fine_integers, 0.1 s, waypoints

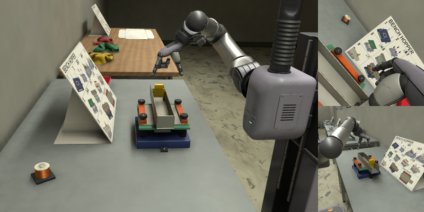R 373 -165 220, -1 0 -100, 100 0 -1, 61, tips 13 -11 103, 13 89 104, 5 37 62, -9 34 55. Base. Camera 550 854 522, -14 -91 -38, -99 13 4
37266,-16513,22009,-22164,-22182,71,6077,1269,-1058,10322,1301,8884,10390,530,3674,6246,-864,3351,5548,0,0,0

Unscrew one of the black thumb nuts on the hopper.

37059,-16438,22104,-22185,-22202,52,6093,1251,-1032,10330,1376,8897,10428,532,3672,6237,-864,3350,5539,3304,-237,-441
